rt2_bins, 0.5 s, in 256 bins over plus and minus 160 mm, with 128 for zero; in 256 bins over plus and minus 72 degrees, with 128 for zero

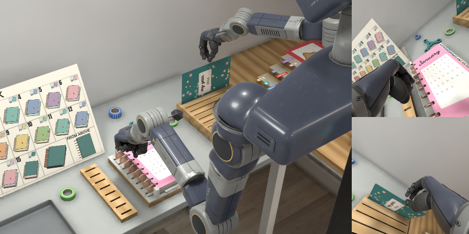R 734 -251 995, 10 0 -99, 99 -1 10, 3, tips 15 38 124, 24 56 125, 6 56 125, -10 41 66, -21 39 60. L 537 176 907, 0 0 -100, -100 0 0, 0, tips 21 -44 80, 17 -48 125, 6 -44 75, -10 -40 66, -22 -38 60. Base. Camera -526 851 2049, 62 -48 -62, -59 -81 3

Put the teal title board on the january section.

0 129 129 111 128 128 128 248 128 128 128 128 128 128 128 128 128 128 128 128 128 128 128 128 128 128 128 128 128 255 128 128 128 128 128 128 128 128 128 128 128 128 128 128 128 128 128 128
